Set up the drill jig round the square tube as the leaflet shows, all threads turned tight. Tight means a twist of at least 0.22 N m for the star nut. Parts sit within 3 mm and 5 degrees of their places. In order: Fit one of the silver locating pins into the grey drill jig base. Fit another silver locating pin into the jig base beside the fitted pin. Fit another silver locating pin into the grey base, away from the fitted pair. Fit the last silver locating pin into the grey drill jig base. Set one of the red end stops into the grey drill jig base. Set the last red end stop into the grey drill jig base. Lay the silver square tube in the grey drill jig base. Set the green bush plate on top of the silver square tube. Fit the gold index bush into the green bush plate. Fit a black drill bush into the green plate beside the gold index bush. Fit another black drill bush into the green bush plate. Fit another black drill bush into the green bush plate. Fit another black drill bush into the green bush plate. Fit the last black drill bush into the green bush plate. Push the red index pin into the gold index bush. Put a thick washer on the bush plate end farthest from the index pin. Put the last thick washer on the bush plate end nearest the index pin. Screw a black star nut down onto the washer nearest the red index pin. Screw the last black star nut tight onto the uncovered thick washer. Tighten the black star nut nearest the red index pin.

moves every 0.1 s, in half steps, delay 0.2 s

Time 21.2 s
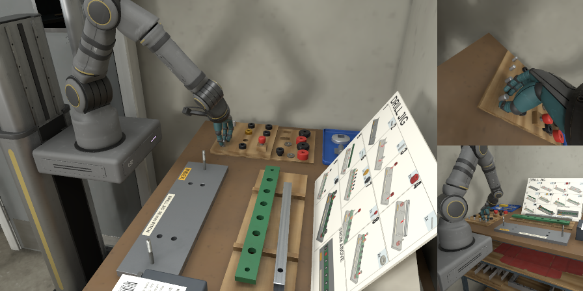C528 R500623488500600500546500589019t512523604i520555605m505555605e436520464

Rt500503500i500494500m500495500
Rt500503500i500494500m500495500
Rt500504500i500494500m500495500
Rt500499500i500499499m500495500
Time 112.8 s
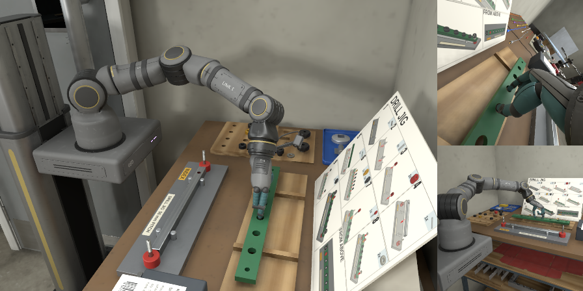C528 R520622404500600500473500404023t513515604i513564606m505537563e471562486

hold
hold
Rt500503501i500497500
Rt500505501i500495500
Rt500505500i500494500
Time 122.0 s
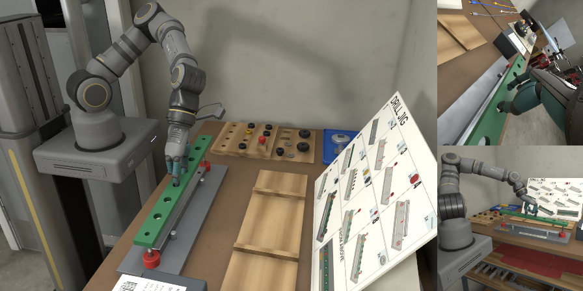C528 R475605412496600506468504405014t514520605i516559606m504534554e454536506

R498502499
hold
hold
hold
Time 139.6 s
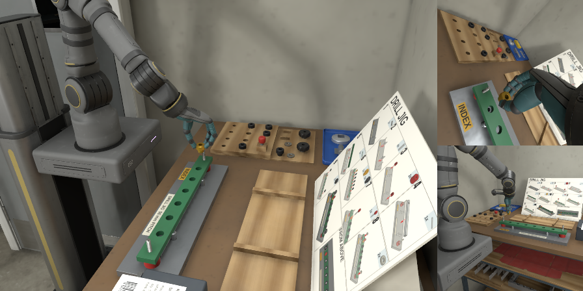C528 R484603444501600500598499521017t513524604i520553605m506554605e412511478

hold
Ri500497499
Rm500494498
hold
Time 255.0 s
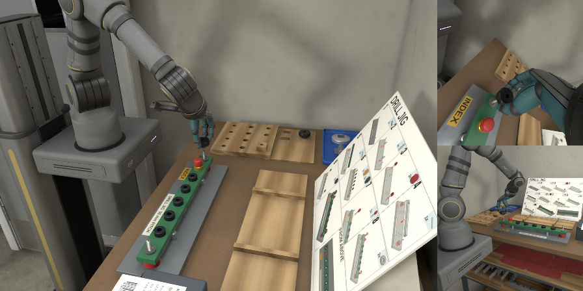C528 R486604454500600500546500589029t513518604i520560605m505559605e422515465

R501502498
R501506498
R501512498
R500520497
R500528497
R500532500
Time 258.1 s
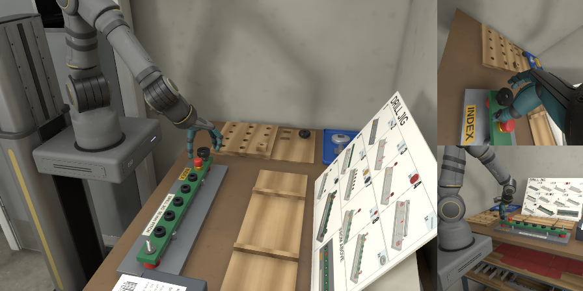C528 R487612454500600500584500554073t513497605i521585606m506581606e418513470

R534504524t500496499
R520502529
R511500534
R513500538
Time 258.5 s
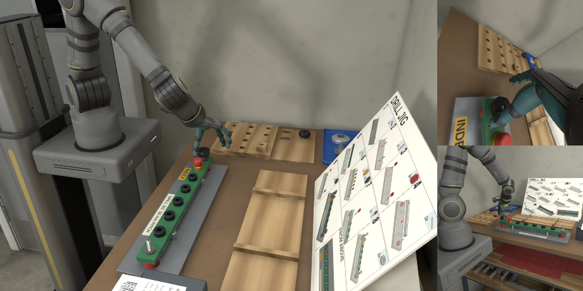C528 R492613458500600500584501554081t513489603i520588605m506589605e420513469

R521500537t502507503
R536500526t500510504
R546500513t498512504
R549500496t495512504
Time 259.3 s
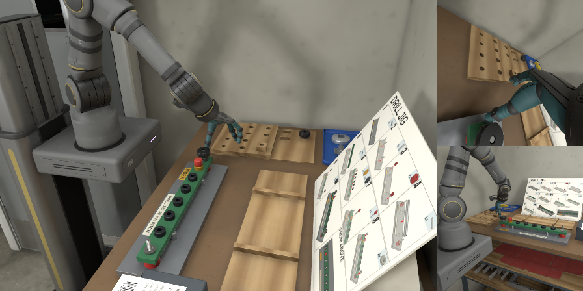C528 R500613464500600500585501553081t520495605i520589604m506589605e424514468

R481498470t492497498
R466500478t494496498
R457500489t499495498
R455500502t501493498
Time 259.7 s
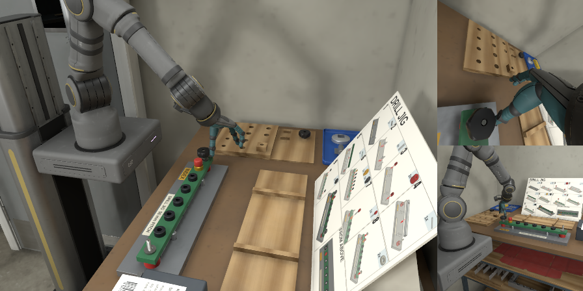C528 R500613458500600500584500554080t507497605i520589604m506589605e425516465

R459500516t505492498
R469500529t509493499
R484500536t513496501
R503500538t515500502
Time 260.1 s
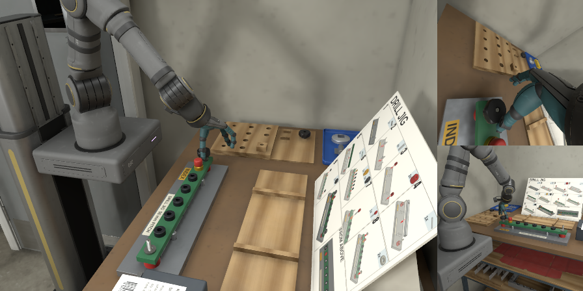C528 R494613458500600499584500554081t500489601i520589604m506589605e422514468

R521500537t513504503
R537502527t511508503
R546502513t503509503
R548500497t498509503
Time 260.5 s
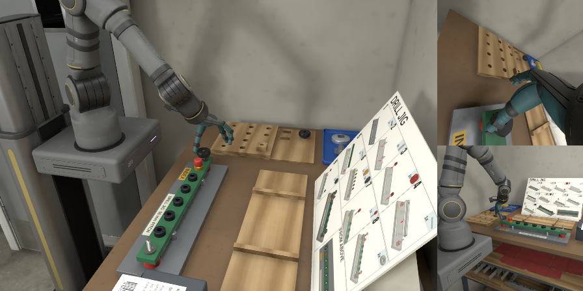C528 R493613463500600500584500554081t517483601i520589604m506589605e421513470

R544500483t494508502
R532500472t492507502
R519500464t490503501
R497500465t493501500
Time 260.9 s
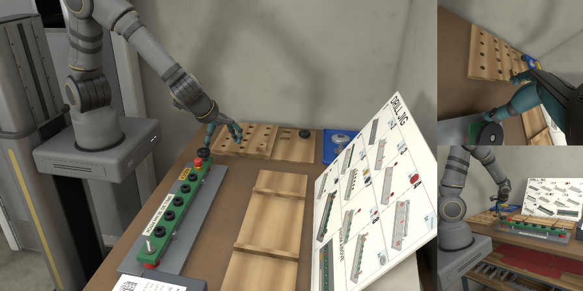C528 R500613463500600500584501554081t524495604i520589604m506589605e424515468

R482500468t493499499
R466500478t494497498
R456500488t495493498
R453502501t500492499
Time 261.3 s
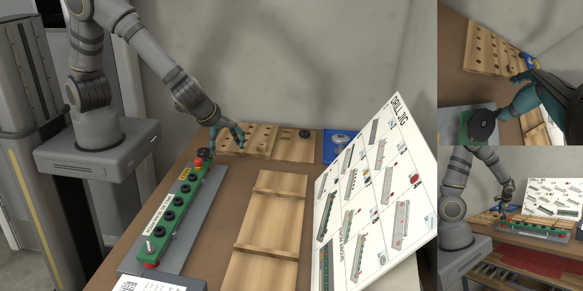C528 R500613458500600500584500554074t512503605i520589604m506589605e425516465

R455500515t504493500
R466500530t506494500
R482500539t513496501
R501500544t516499502
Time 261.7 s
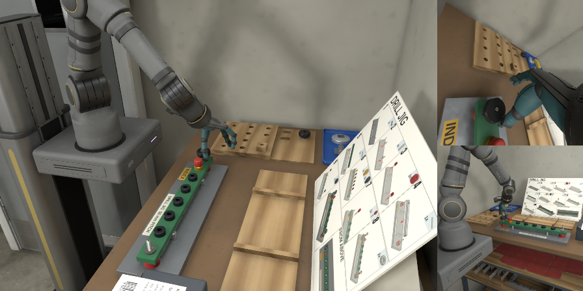C528 R494613457500600499584500554080t499496602i520589604m506589605e422514467

R521500545t519502502
R537500540t520505503
R552500528t516510503
R554500502
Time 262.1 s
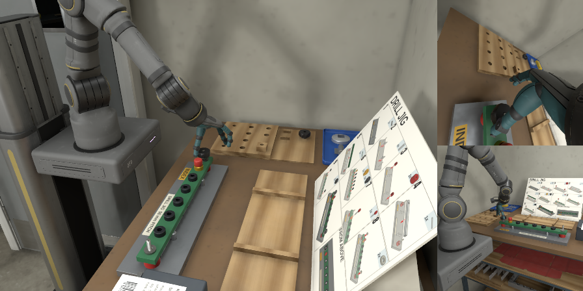C528 R492613462500600500584500554081t514484601i520589604m506589605e421513469

R544500483t503505501
R529500472t500502500
R514500466t494500500
R496500466t496498500
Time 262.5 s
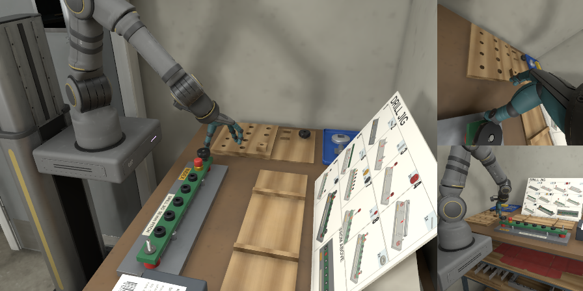C528 R500613463500600500584500554081t526494603i520589604m506589605e424515467

R480500467t492497500
R464502474t490494499
R454504484t490491499
R448506498t492489499
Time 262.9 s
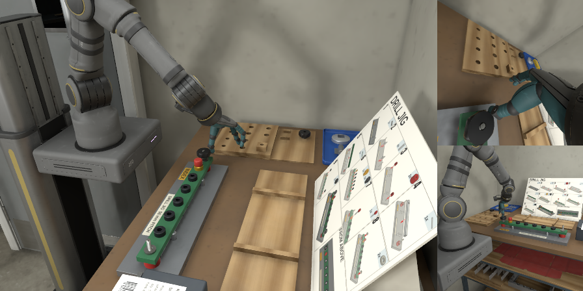C528 R501613459500600499584501554071t522506605i520589604m506589605e425516466

R448504508t499485499
R453500504t503488499
R460496496t511492500
R474494495t514498501
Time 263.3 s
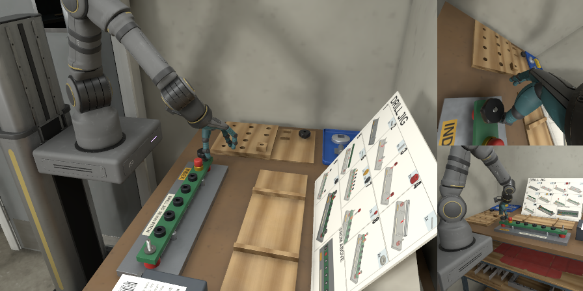C528 R494613457500600499584501554076t499500603i520589604m506589605e422514467

Rt511499501
Rt507496501
Rt502495500
Rt499496500
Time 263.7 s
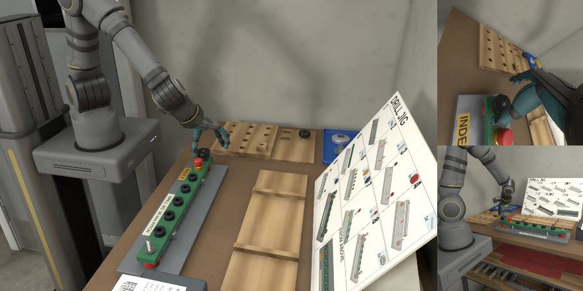C528 R490613456500600500584500554081t513495603i520589604m506589605e420513469

hold
Rt499499500
hold
R508502503
R518504509
R520506520
R512504533
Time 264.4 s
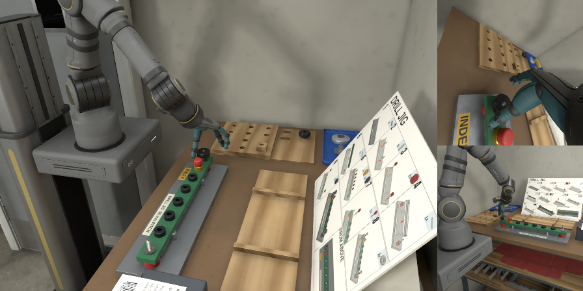C528 R490613456500600500584500554081t513490603i520589604m506589605e420513469

R510502539
R517500539
R531500532t501508503
R542500521t499510504
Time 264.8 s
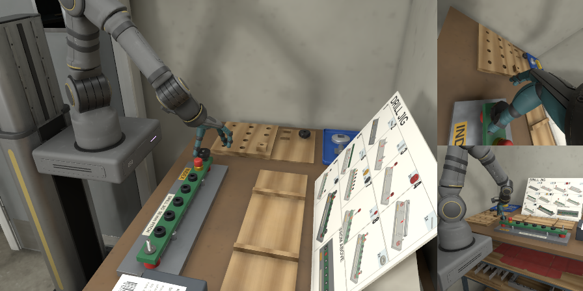C528 R492613460500600499584500554081t512483601i520589604m506589605e421513469

R548500504t496512504
R547502489t494512504
R539500473
R527502463
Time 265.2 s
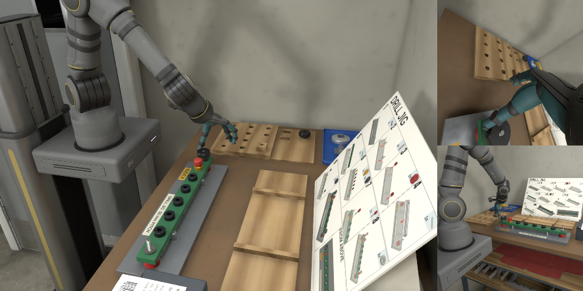C528 R497614465500600500584501554081t521487602i520589604m506589605e423514469

R507502462t489500499
R489500466t492497499
R473500473t495495498
R462500483t501493498
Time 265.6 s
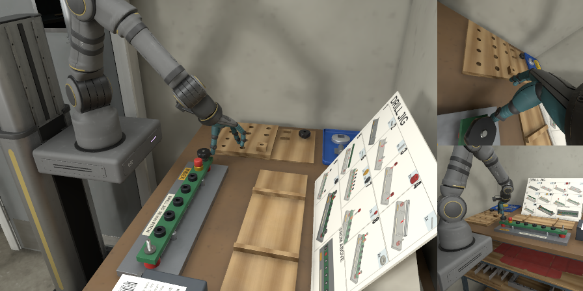C528 R502614460500600500584500554080t513497605i520589604m506589605e426516465

R457500497t504493498
R454500510t506491498
R461500523t508492499
R473500535t511495500
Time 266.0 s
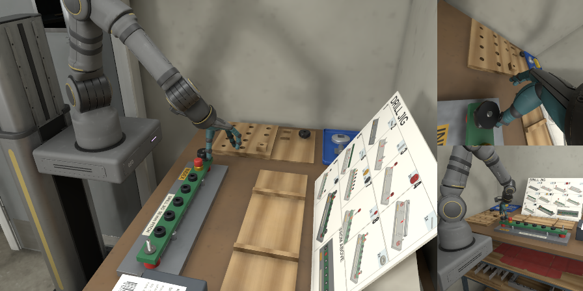C528 R497614457500600499584500554081t504495603i520589604m506589605e424515466

R493500538t512500501
R513500536t513504502
R530502529t510508503
R541502519t507508504
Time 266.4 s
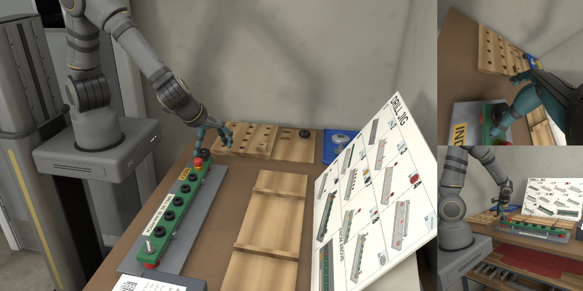C528 R492614460500600499584500554081t509481600i520589604m506589605e421513469

R546502506t502511505
R547500492t497510504
R539500477t494509503
R526500467
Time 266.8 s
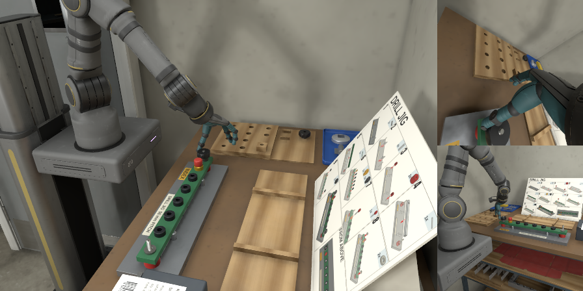C528 R497614464500600500584501554081t524485602i520589604m506589605e423514469

R509500463t490501501
R490500464t493497499
R486498466t491493498
R493498464t490489496
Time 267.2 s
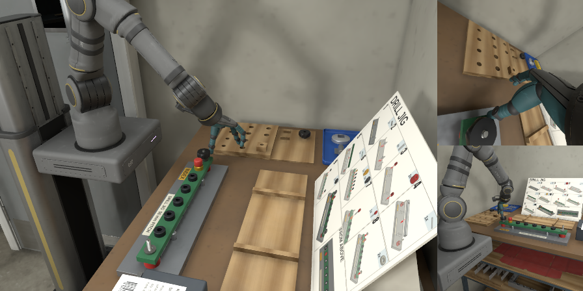C528 R502614461500600500584500554079t521498606i520589604m506589605e426516465

R501498470t492485496
R505498481t496487495
R505498491t501496499
Rt503500501
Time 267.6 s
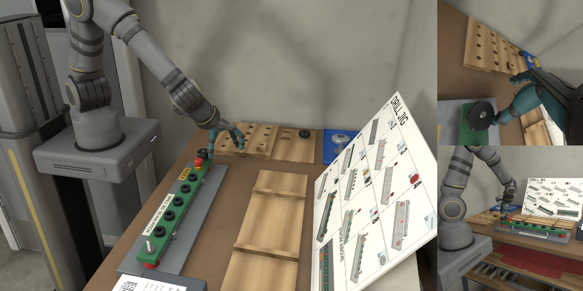C528 R500614455500600500584500554081t510493603i520589604m506589605e426516464

Rt504502502
hold
hold
hold
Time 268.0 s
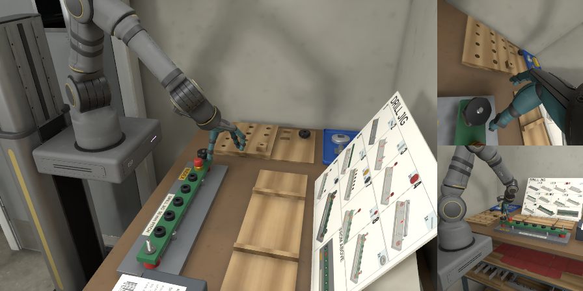C528 R501614454500600500584500554081t512489603i520589604m506589605e426516463

hold
R502500501
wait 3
R501496498i500499500m500499500
R501482498t500506501i500494501m500493500
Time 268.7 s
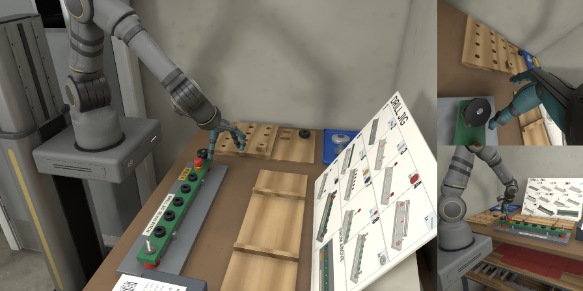C528 R501614455500600500584500554081t513490603i520589604m506589605e426516463

R503466500t500511501i500489501m500488500
R514448508500502500500t500512501i500486501m500488500
R529440521500504500500t500512500i500488500m500488500
R557446540500506500500t500506500i500499500m500497500
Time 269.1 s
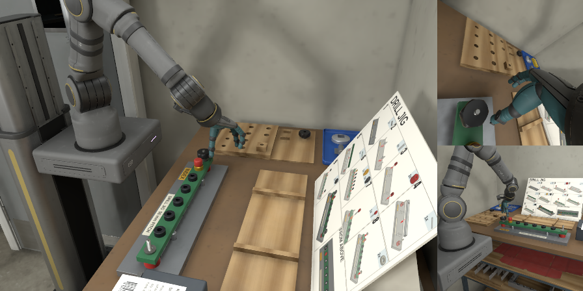C528 R501611455500600500584500554070t513498605i520580606m506580605e425516464

R583462560500506500500t500508500i499498500m500496500
R603480573501508498500t500502500i500498500
R612496581501508498500t500504500m500495500
R614506585501508498500i500496500
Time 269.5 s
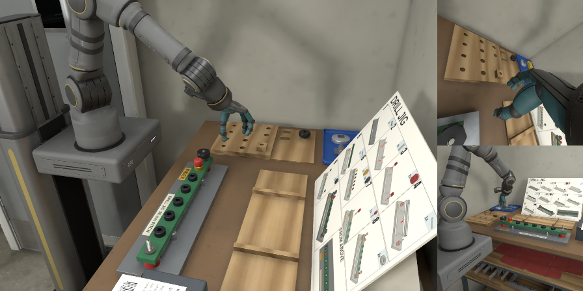C528 R510603461500600499586501552053t513507605i520574606m506573605e426515468

R616512586501508498500t500506500i500498500
R616514586501508498500t501517498i499492500m500492499
R617516585501508498500t500502500i500499500m500498500
R617518585498508499500t499495500m500501500
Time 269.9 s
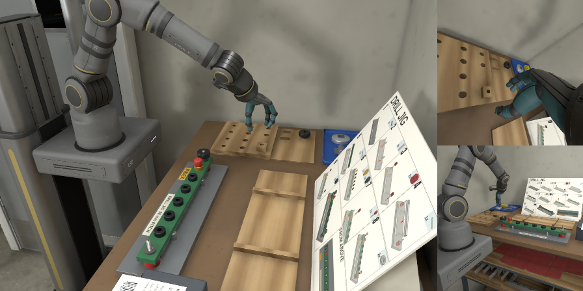C528 R528604474500600500588500548045t513512605i520569606m506569605e436519467

R617518585498508499500
R614520585498508499500t500495500
R612522584500510497500
R608526580
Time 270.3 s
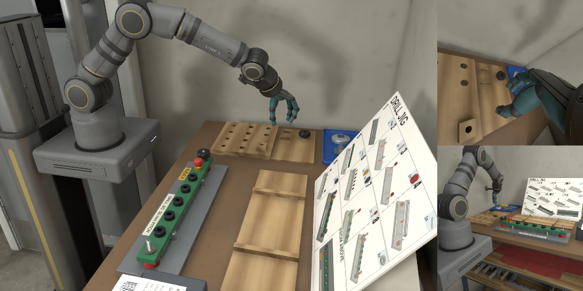C528 R546606487499600500590501544044t512511604i520568606m506568605e450528472

R597532571501508498500
R573544553
R545552533498506499500
R522550515
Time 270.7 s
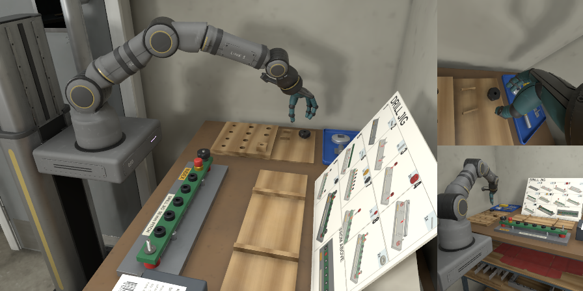C528 R563610500499600500592500540046t513510604i520569606m506568605e463542481

R509540505
R503524500501500498500
hold
R500504497
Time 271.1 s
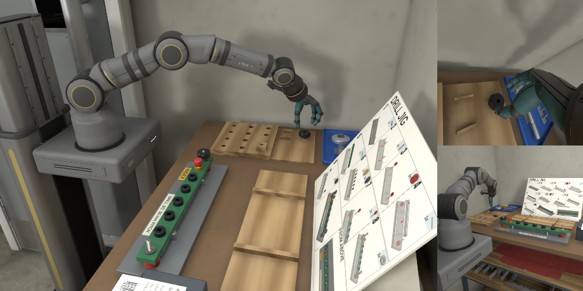C528 R567618503500600499592500538046t513510604i520569606m506568605e468551484

R500500497500500500500
hold
hold
R498508499
R497520498
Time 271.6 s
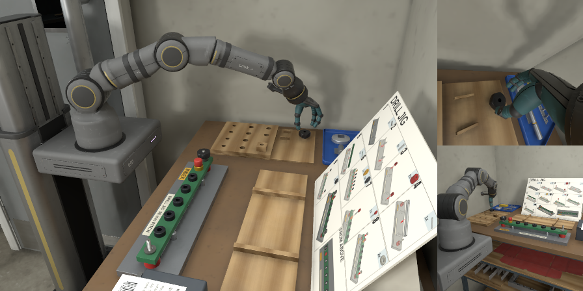C528 R567619503500600500592500538046t513510604i520569606m506568605e468552484

R497528498
R500530497
R498526499
R498520499
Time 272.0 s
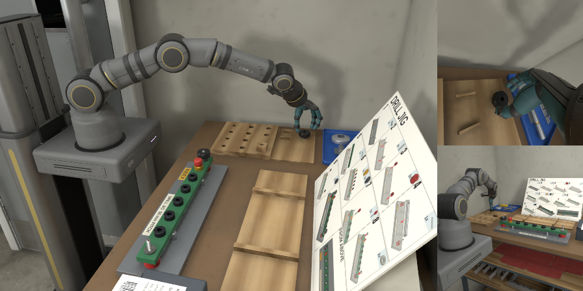C528 R567622502500600500592500538046t513510604i520569606m506568605e468553484

hold
hold
hold
R501500498
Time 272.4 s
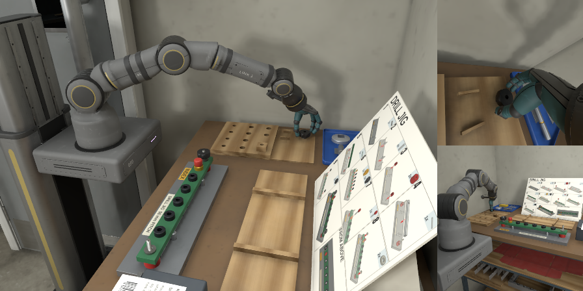C528 R567625502500600500592500538046t513510604i520569606m506568605e469554484

hold
hold
hold
Rt500503500i500497500m500498500
